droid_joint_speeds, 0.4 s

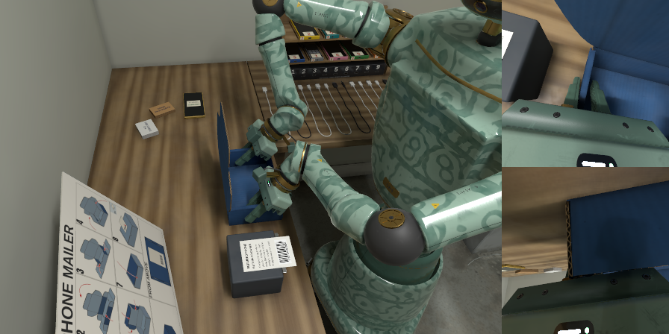R joints -64 146 19 128 33 -75 162, 459 -286 27, 66 -14 -74, 15 99 -5, 10. L joints 83 -1 -105 89 62 -92 -59, 505 -84 36, 61 -7 -79, -17 -98 -4, 20. Torso joints 296. Base. Camera 717 423 766, -27 -65 -71, -93 36 3

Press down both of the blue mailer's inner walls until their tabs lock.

[0.00, 0.00, 0.00, 0.00, 0.00, 0.00, 0.00, 1.00, 0.00, -0.01, 0.00, -0.02, 0.00, 0.01, -0.01, 0.81, 0.000, 0.000, 0.000, 0.000]
